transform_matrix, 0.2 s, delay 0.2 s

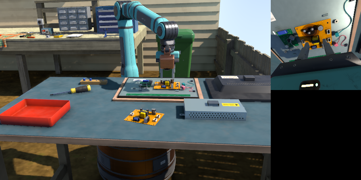R 453 237 926, 0 0 -100, 2 100 0, 46. Base. Camera 1706 240 1296, -93 -12 -33, -12 99 -4
matrix: -1.000 0.016 0.003 0.453 0.016 1.000 0.000 0.237 -0.003 0.000 -1.000 0.926; gripper: 0.046
base: 0.000 0.000 0.000

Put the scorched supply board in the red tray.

matrix: -1.000 0.016 0.003 0.453 0.016 1.000 0.000 0.236 -0.003 0.000 -1.000 0.910
